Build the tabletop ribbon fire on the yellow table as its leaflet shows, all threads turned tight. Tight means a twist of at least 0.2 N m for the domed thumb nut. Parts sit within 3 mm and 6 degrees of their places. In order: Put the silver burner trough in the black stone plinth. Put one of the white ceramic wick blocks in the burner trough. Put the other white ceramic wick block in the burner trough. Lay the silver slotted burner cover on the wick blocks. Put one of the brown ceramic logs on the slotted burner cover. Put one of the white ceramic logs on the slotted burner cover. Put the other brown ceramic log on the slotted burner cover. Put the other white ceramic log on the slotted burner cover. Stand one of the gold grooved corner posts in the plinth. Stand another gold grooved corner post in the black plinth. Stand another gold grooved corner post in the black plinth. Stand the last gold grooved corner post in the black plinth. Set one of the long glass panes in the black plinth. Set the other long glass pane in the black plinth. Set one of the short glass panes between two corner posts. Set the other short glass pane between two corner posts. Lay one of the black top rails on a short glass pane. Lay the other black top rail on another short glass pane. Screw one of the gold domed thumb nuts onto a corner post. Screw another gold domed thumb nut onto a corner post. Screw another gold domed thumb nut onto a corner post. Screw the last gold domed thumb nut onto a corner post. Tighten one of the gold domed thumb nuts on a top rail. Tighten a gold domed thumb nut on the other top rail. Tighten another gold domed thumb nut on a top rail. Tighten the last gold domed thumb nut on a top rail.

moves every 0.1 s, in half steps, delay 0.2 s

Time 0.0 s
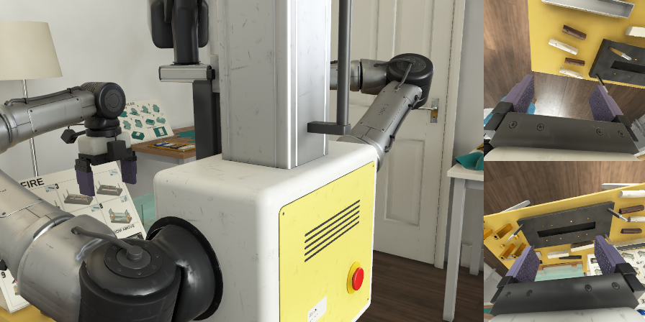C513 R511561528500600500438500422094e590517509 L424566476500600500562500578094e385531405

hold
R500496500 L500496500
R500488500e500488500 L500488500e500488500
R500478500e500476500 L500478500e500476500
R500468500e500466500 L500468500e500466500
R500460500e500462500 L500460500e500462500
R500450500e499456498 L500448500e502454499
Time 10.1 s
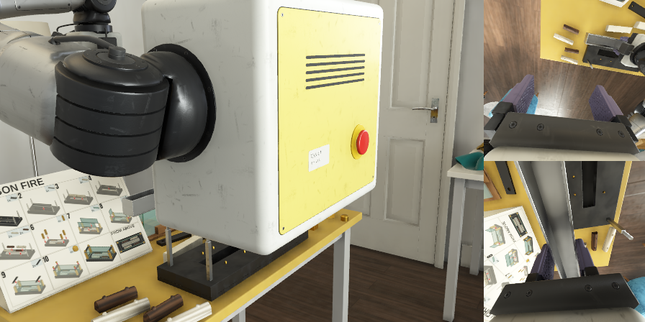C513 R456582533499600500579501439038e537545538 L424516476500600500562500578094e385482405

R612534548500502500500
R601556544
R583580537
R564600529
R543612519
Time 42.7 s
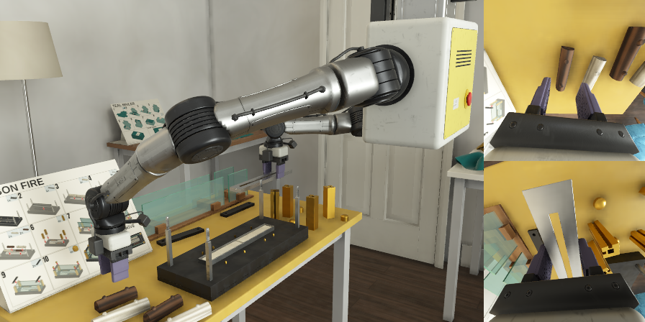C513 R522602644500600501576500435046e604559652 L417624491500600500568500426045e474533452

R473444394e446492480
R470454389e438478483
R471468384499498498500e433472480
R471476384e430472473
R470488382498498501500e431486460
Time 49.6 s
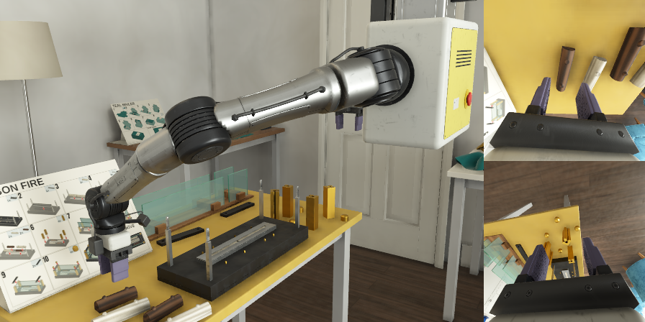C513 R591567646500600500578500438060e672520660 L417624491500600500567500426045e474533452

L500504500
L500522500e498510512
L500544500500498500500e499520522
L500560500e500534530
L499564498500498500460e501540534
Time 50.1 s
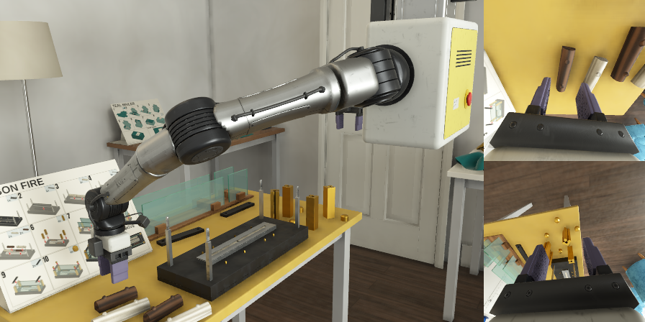C513 R591567646500600500578500438060e672520660 L417628491500600500568500426045e473535454

L500546500500500500460
L500522500500500500460
L500506500
hold
L500500500500500500464
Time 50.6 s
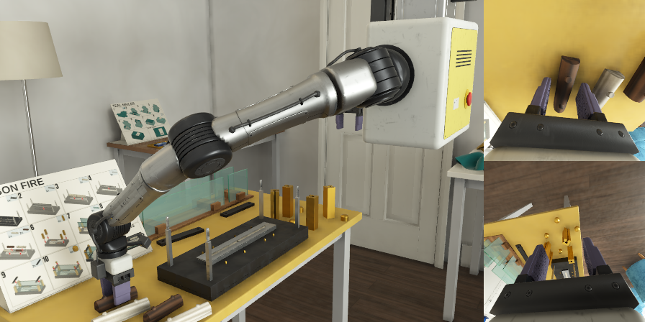C513 R591567646500600500578500438060e672520660 L417638491500600500568500427035e474542460

hold
hold
hold
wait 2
L500472500
L500442500
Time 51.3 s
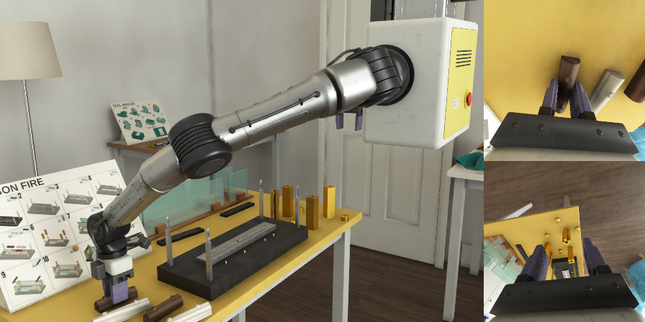C513 R591567646500600500578500438060e672520660 L417638491500600500568500427023e474542460

L498408501
L503388503
L513378510e509432444
L525378518e511434450
L541386530500498500500e514442455
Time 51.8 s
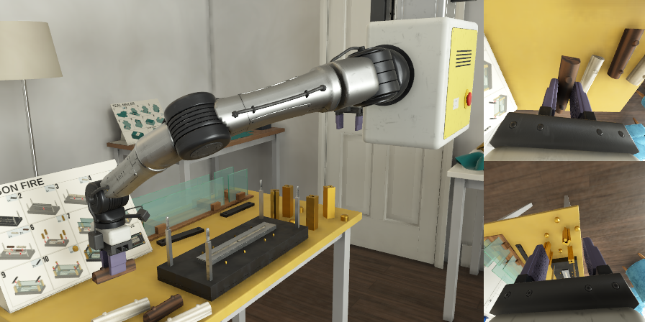C513 R591567646500600500578500438060e672520660 L419614492500600500568500427023e474527447

L559396542500496500500
L578420556
L591444566501496497500
L599470571501496497500
L605492575499496498500
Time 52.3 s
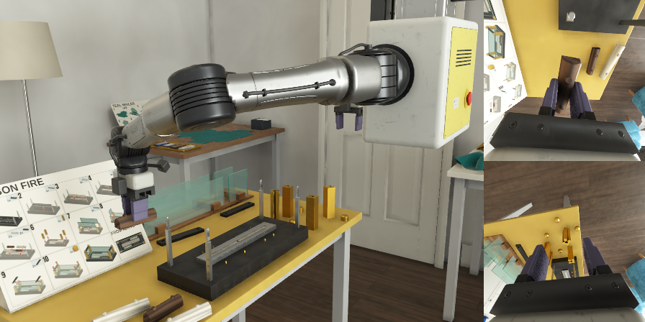C513 R591567646500600500578500438060e672520660 L438588506499600500571501429023e477517438

L606510577499496498500e484504533
L606520577501494497500e479506543
L605526575502494499500e477510553
L605530573500496500500
L603532574499496498500
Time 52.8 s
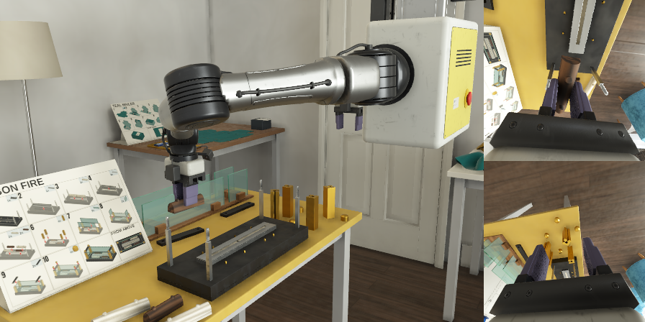C513 R591567646500600500578500438060e672520660 L464591524500600500574501432023e473518447

L603532574501496497500
L602536572502496499500
L599540571500496500500e486536599
L597548570500496500500e492542605
L593556567502496499500e502552603
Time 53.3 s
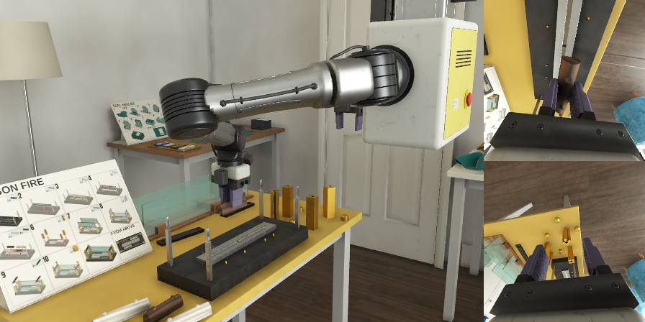C513 R591567646500600500578500438060e672520660 L492601543500600500576500435023e468527470

L585570557502496499500
L570578548500496500500
L546574531
L522560517
L506534504
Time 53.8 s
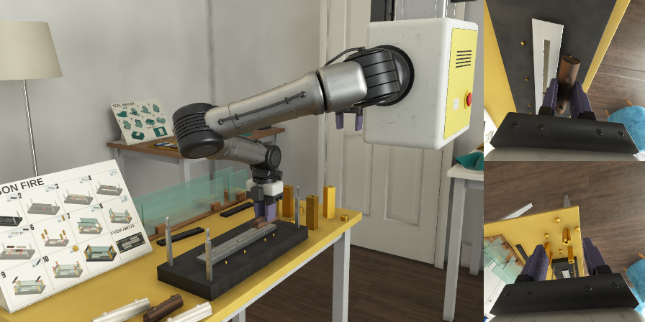C513 R592567646500600500578500438060e672520660 L512620557500600500578500438023e471543493

L500512500
hold
hold
hold
L499502498
L498506496499498498500
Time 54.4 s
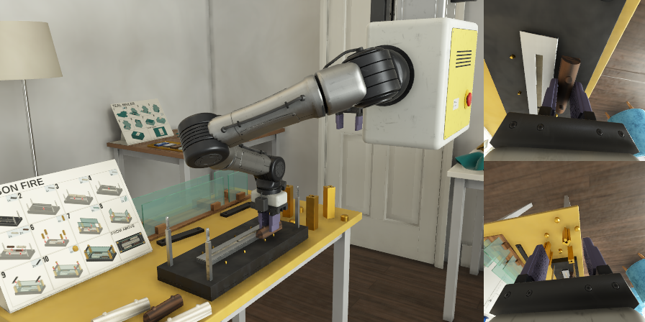C513 R591567646500600500578500438060e672520660 L513624558500600500578500438023e473546494

L499510498
L500512500
L500512500
L500508500
L500504500
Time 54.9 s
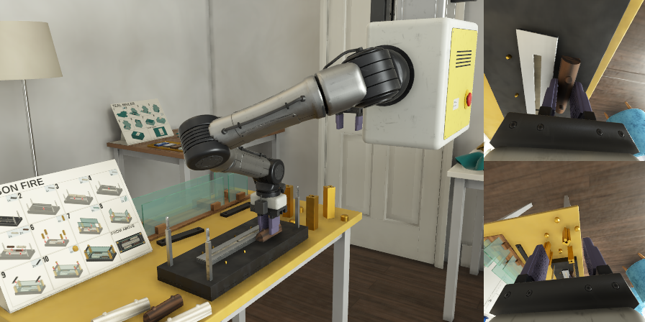C513 R591567646500600500578500438060e672520660 L513627557501600500579499438023e473547494

hold
hold
L500500500500500500513
hold
hold
hold
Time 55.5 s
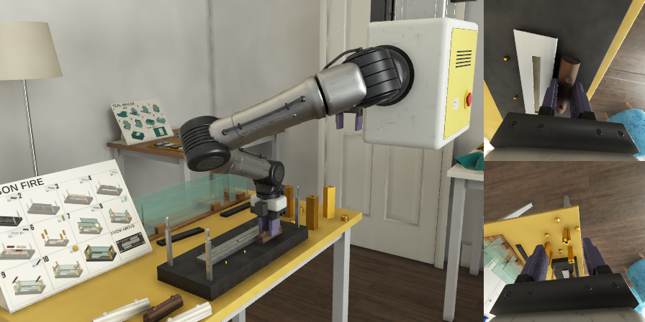C513 R591567646500600500578500438060e672520660 L513627557501600500579500438028e473547494

hold
hold
L496474495
L489446485500502500508
L476426463e478444453
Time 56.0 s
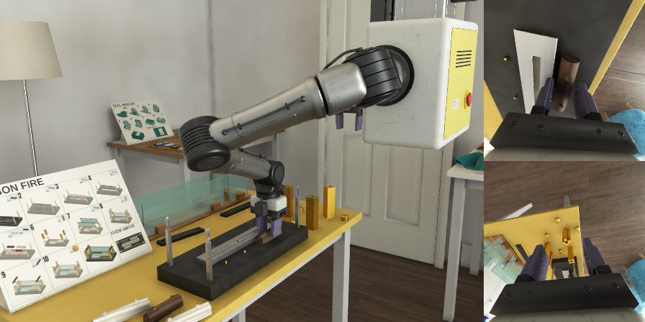C513 R592567646500600500578500438060e672520660 L513625557501600500579499438036e473546494

L465420437500502500500e477434425
L454426417500504500500
L447438405500506500500
L442446399500506500500
L440454395500506500500
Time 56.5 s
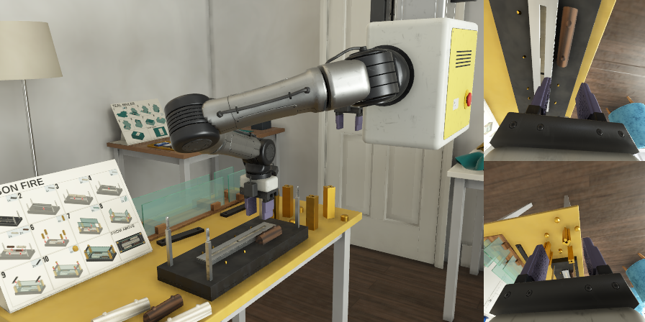C513 R591567646500600500578500438060e672520660 L501604537500600501576500435044e468531471

L440460393498506501500
L440464393498506501500e548458371
L438468394500506500500e558460380
L437472392500506500500e569474386
L436480390498506501500
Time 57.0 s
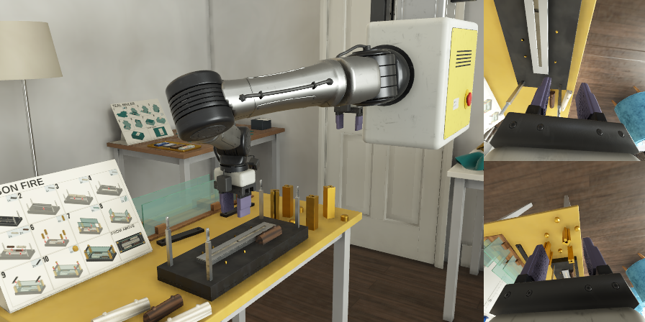C513 R591567646500600500578500438060e672520660 L484594508500600501572501431044e479519435

L438490389498506501500
L437504392500506500500
L438524394500506500500
L445552406498504501500
L455576419498504501500
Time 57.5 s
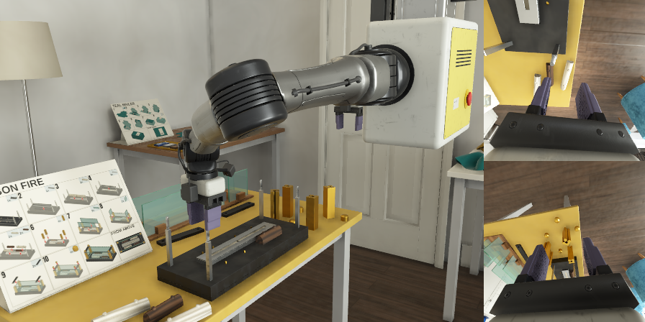C513 R591567646500600500578500438060e672520660 L467596479500600501569500427044e498516412

L467598442
L478606464
L489592483501502502500
L498570494
L499538498
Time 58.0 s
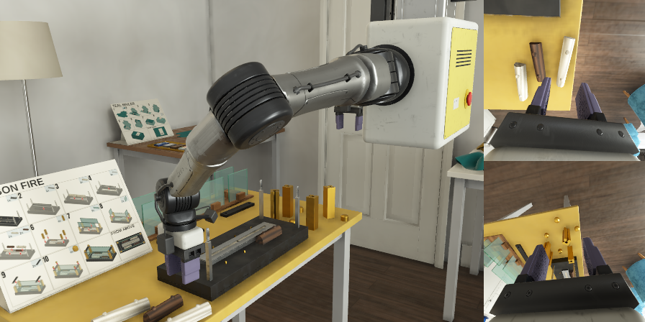C513 R591567646500600500578500438060e672520660 L460620467500600501567500426044e495519415

L500512500
hold
hold
L501524502e485504515
L501548502497500499500
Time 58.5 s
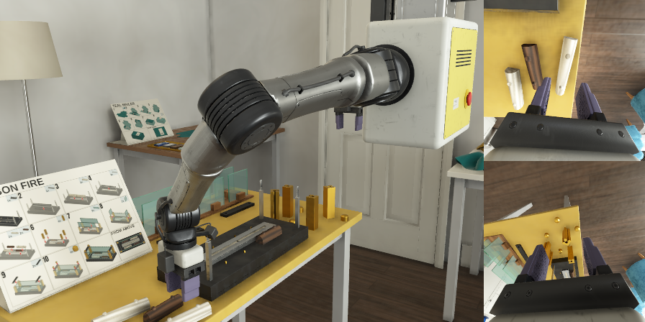C513 R591567646500600500578500438060e672520660 L460623467500600501567501426044e493521418

L499560503
L500562500500500500460
L502546499500500500460
L502524499500500500460
L500508500500500500460
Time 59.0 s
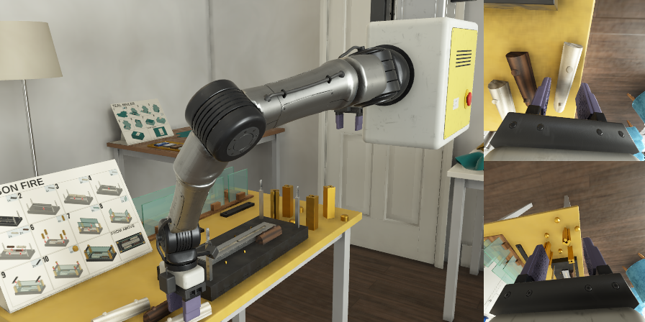C513 R591567646500600500578500438060e672520660 L460637468500600500567500426042e486526426

L499502498500500500467
hold
hold
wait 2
L501474502
L504446505
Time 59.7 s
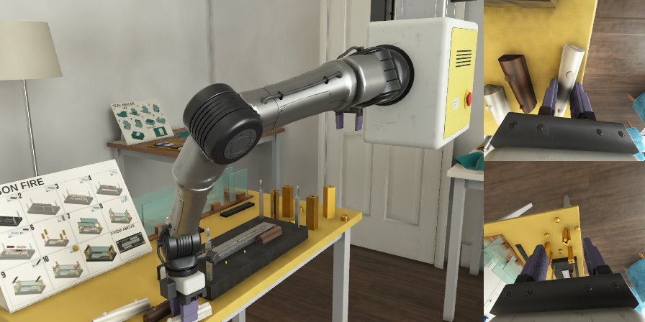C513 R591567646500600500578500438060e672520660 L460638467500600500567500426024e486526427

L515418509
L529404516500498500500
L549404529
L566412544500498500500
L580430560500496500500
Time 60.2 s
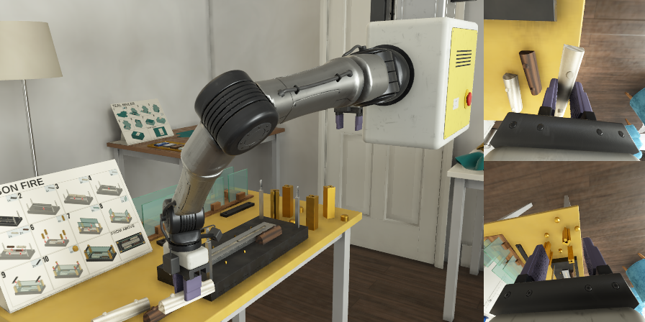C513 R591567646500600500578500438060e672520660 L467617471500600500568500427024e495519415

L586450570
L586468581499496498500
L583482589501494497500
L575496596502494499500
L567506602500496500500
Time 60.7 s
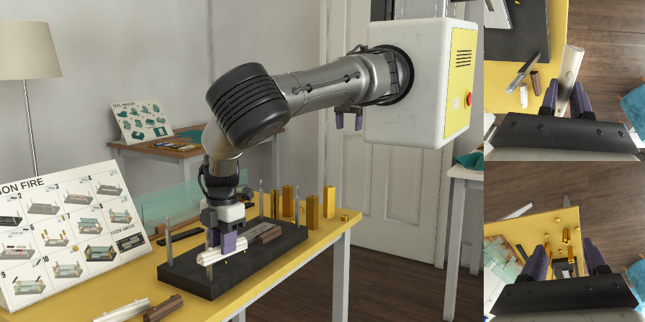C513 R591567646500600500578500438060e672520660 L487605488500600499570500429024e492520419

L557514608499496498500e422538620
L544520614501494497500e431538634
L528522616502494499500
L518522619500494500500
L507524619500496500500
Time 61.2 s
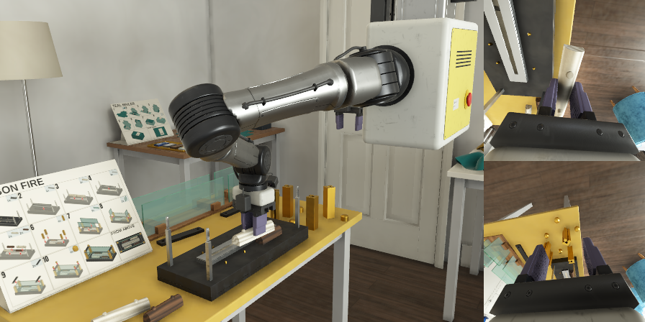C513 R591567646500600500578500438060e672520660 L502609520500600500574500433023e473530451

L494524620503496501500
L483524618503496501500
L475526615500496500500e498518607
L468530609500496500500e505518600
L464534600502496499500e511518587
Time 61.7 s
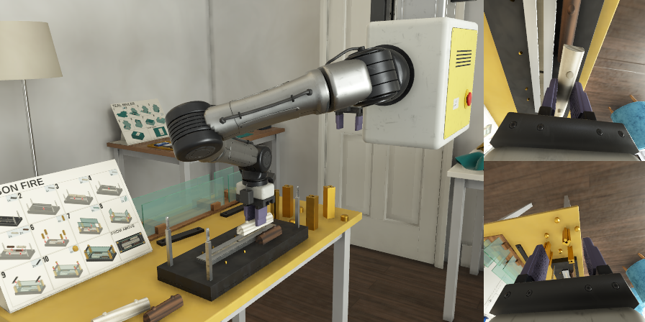C513 R591567646500600500578500438060e672520660 L501616552500600499577500436023e470539483

L470536573e514522564
L476534547501498502500
L487522521
hold
hold
